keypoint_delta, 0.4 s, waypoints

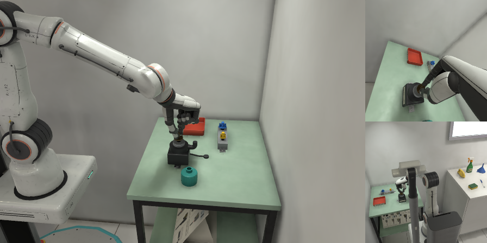R -19 519 898, 4 100 6, 60 -7 80, 0, tips 21 48 176, 23 77 178, 9 62 97, -14 58 86, -30 58 77. Camera 1465, 0 47 88, 100 1 0

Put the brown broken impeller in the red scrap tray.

R501460503500499501500499501t504531488i506469486m500501493r500502495l500501496
